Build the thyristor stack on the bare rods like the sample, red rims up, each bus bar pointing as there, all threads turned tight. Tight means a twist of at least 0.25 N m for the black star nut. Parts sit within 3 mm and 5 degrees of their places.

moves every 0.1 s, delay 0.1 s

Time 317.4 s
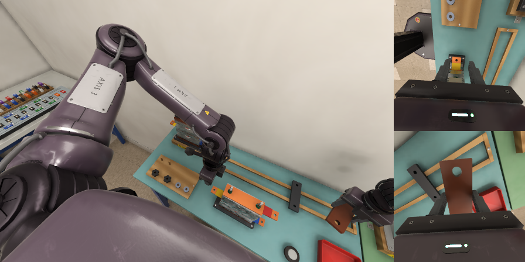C550 R636661279501600500558500419055e624557215 L510650309500600500548500588041e456538333

R454474504500517500500 L461533511e461534501
R453475504500516500500e500497505 L464536507e464535497
R453475504500516501500e499499506 L468539502e467537494
R453476503500517501500e499497510 L473540498e475533493
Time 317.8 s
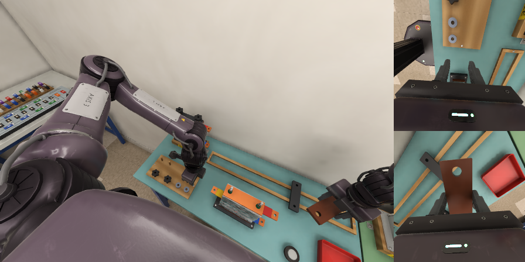C550 R617650281501600501536500407055e625554212 L494666313500600500548500588041e438553334

R453477504500517501500e498489517 L478537496e481529492
R453478504500517501500e496480523 L484529496e488523493
R452479504500517500500e494474527 L490520496e495512497
R451480504499517500500e491472531 L495509497
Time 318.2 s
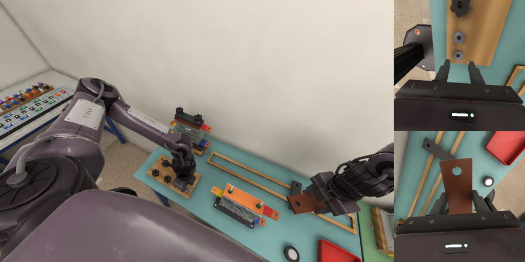C550 R596640283500600501510501401055e624549217 L486681311500600500548500588041e429566330

R452482503499517501500e488473532
R451485503500517501500e487481531
R450487503500517500500e484485534
R449491503500517500500e480485537
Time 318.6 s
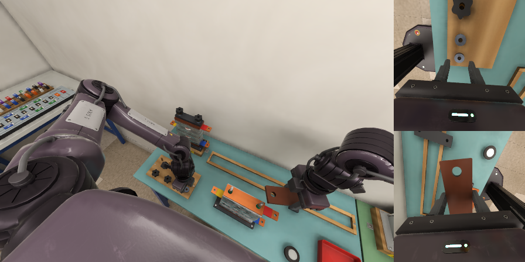C550 R574633285500600500485500401055e619538230 L485682311500600500548500588041e428567330

R449496505500517501500e478492538
R452503504500517501500
R457508503500515500500
R468509502501511500500
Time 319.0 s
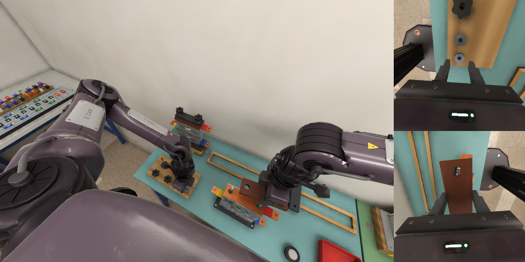C550 R553633287500600500460500408055e610535247 L485682311500600500548500588041e429567330

R479508501501508501500
R490505499
R499501498500501500500
hold
